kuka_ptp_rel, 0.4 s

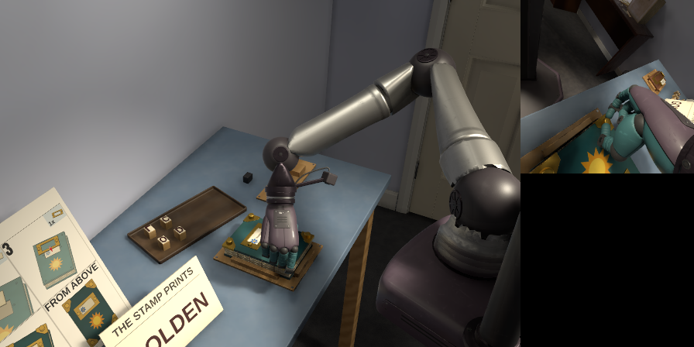R joints 40 79 68 106 -44 61 -93, 378 134 40, 1 1 -100, -73 68 0, 3, tips 18 33 107, 18 57 108, 7 45 63, -10 43 56, -22 42 51. Torso joints 707. Base. Camera -198 748 887, 59 -55 -58, -68 -73 0

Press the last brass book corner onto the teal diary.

PTP_REL {A1 -0.23, A2 0.23, A3 -0.32, A4 -0.09, A5 -0.20, A6 -0.31, A7 -0.02}
GRIP(2.3)
SET_thumb({thumb_x -1.6, thumb_y -7.7, thumb_z 2.6})
SET_index({index_x -0.9, index_y 7.4, index_z 3.5})
